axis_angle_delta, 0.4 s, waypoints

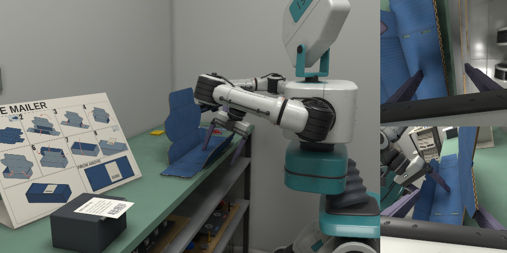R 476 -169 954, -21 81 -54, 93 0 -36, 128. L 407 -71 852, 38 0 -93, -93 -1 -38, 116. Base. Camera 20 1237 1249, 35 -91 -20, -93 -36 -1

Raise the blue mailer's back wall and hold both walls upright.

right position: -2.0 0.9 0.4; rotation: 0.11 -0.97 0.22 3.1
left position: 0.1 0.1 -0.7; rotation: 0.06 1.00 0.02 2.2
base: 0.0 0.0 0.0
